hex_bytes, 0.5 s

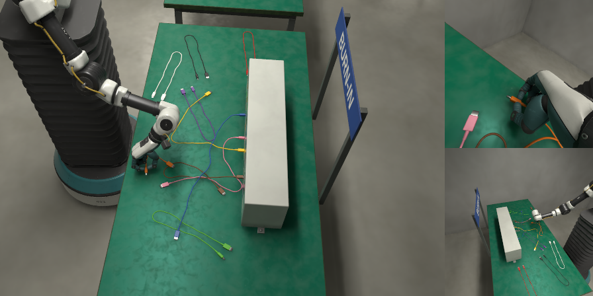R -242 1323 822, 5 96 -29, -98 0 -19, 0, tips 19 34 107, 19 54 109, 7 44 66, -10 40 59, -21 40 54. Base. Camera 1344, 3 82 57, 100 -3 0

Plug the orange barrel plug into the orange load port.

73592B72191C7E8453FFF80D8287DA80D7E77CF80180E7D18018027ED7F98127E7800800800
